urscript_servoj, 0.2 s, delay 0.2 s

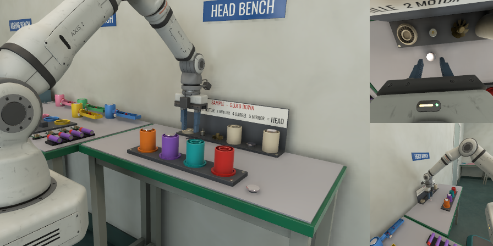R joints -2 42 87 0 51 2, 664 20 50, -1 0 -100, 0 -100 0, 42. Torso joints 418. Camera -137 -569 315, 77 59 -24, 61 -79 2
servoj([-0.0323, 0.7358, 1.5210, -0.0003, 0.8983, 0.0279])
rq_move(157)
set_torso([0.418])

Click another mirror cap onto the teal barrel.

servoj([-0.0324, 0.7513, 1.5249, 0.0010, 0.8727, 0.0271])
